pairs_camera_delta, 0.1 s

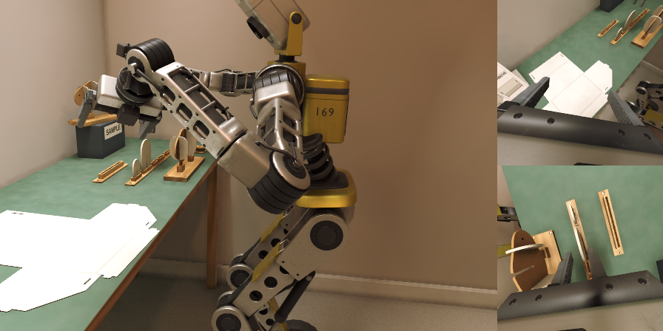R -349 -126 1447, -10 99 -7, -98 -9 17, 29. L -270 -77 838, -53 45 72, 84 16 51, 110. Base. Camera 443, 4 -96 -28

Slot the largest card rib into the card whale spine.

R: position x=-2 y=+7 z=+0 rotation rx=+0.2 ry=-3.0 rz=-0.4 | base forward=+0 left=+0 turn_left=+0.0
